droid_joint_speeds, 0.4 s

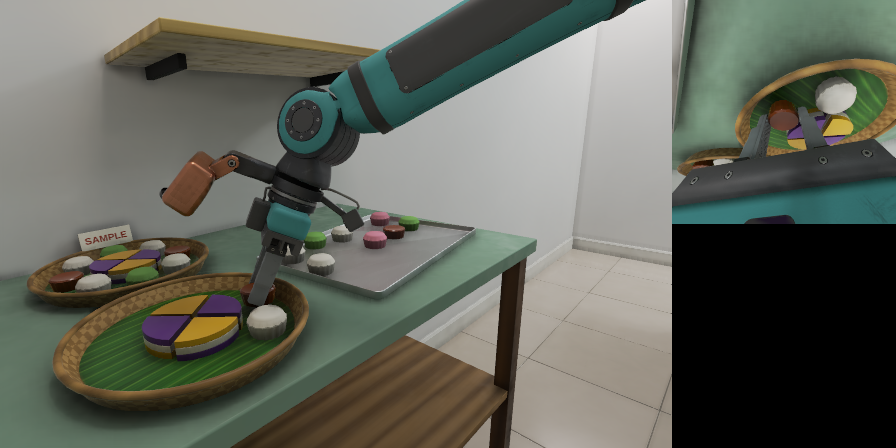R joints -37 4 111 16 43 -38, 586 447 34, 19 38 -91, -90 43 0, 39. Camera 144 637 241, 78 -57 -25, -60 -80 -4

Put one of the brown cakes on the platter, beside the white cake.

[0.00, 0.01, 0.01, 0.00, -0.01, -0.01, 0.51]
